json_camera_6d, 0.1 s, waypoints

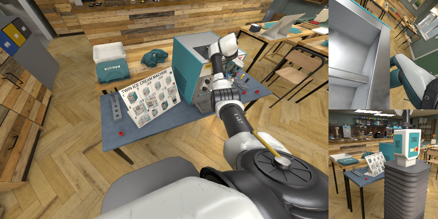R 418 -235 712, 1 57 82, 99 -10 6, 12, tips 14 32 125, 24 59 126, 6 61 125, -10 43 56, -22 41 51. Base. Head -20 52. Camera 1450, 1 -60 -80
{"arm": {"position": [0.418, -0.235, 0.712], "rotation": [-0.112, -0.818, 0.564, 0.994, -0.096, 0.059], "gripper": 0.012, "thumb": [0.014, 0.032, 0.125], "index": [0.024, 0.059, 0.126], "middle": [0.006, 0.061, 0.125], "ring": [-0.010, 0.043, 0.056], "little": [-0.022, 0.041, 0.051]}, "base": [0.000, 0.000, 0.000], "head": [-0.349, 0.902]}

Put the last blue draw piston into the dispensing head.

{"arm": {"position": [0.418, -0.232, 0.714], "rotation": [-0.113, -0.818, 0.564, 0.994, -0.097, 0.058], "gripper": 0.001, "thumb": [0.016, 0.047, 0.120], "index": [0.022, 0.050, 0.122], "middle": [0.006, 0.056, 0.123], "ring": [-0.010, 0.043, 0.056], "little": [-0.021, 0.041, 0.052]}, "base": [0.000, 0.000, -0.001], "head": [-0.360, 0.901]}
